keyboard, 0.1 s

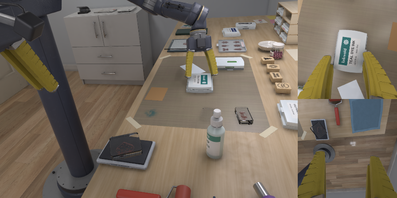R -235 183 307, 0 100 0, -42 0 -91, 110. L 171 418 850, 1 91 -42, -100 -1 -4, 84. Camera 447, -5 51 86, 99 10 0

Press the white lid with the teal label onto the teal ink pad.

L> f3 x11
